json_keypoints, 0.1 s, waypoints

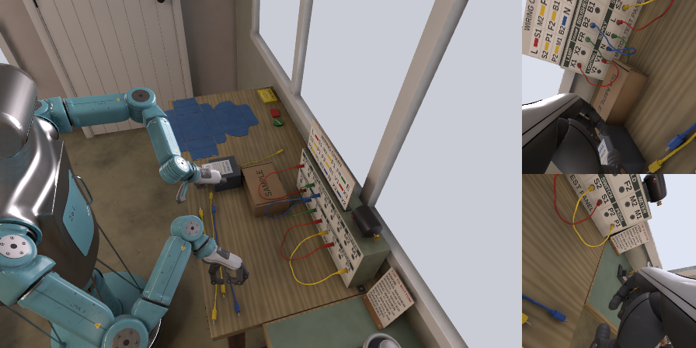R 524 -298 892, -12 -41 -91, 95 -31 2, 13, tips 18 27 107, 17 67 108, 6 44 74. L 548 91 893, 2 43 -90, -100 1 -2, 13, tips 17 -27 106, 18 -67 107, 7 -43 74. Base. Camera 466 -712 1800, 22 65 -73, 96 -29 3
{"right": {"points": [538.3, -248.8, 1000.7, 508.3, -292.3, 891.7, 540.1, -302.9, 892.3], "thumb": [17.6, 26.8, 106.7], "index": [17.2, 67.0, 107.6], "middle": [6.2, 43.5, 73.9]}, "left": {"points": [544.7, 40.0, 1001.3, 531.2, 91.2, 892.4, 563.8, 91.0, 893.1], "thumb": [17.3, -27.3, 106.4], "index": [17.8, -66.5, 107.3], "middle": [6.6, -43.2, 74.0]}, "base": [0.0, 0.0, 0.000]}

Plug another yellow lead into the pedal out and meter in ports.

{"right": {"points": [539.8, -248.9, 999.8, 509.2, -292.3, 890.9, 541.6, -303.1, 891.4], "thumb": [17.1, 26.2, 107.3], "middle": [6.2, 43.6, 74.1]}, "left": {"points": [546.4, 39.2, 1000.8, 533.2, 90.7, 892.0, 566.2, 90.1, 892.7], "thumb": [17.7, -28.2, 105.8], "index": [17.7, -67.2, 107.4], "middle": [6.6, -43.2, 74.1]}, "base": [-45.2, -14.2, 0.000]}
